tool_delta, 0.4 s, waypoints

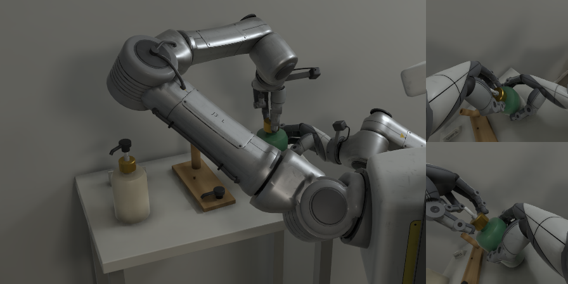R 111 874 1437, -97 26 -3, -3 0 100, 71, tips 11 7 134, 25 93 135, 7 94 135, -11 95 131. L 114 804 1433, 2 100 -1, 12 -1 -99, 37, tips 14 -26 134, 26 -78 135, 7 -79 135, -11 -47 60. Camera 952, -2 51 86, 100 3 0

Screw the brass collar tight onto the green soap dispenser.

R500500500500500500485t496531496i499484499m500491499r501495500 L499497499502499398498t501498500i500503500m500497500r500503511
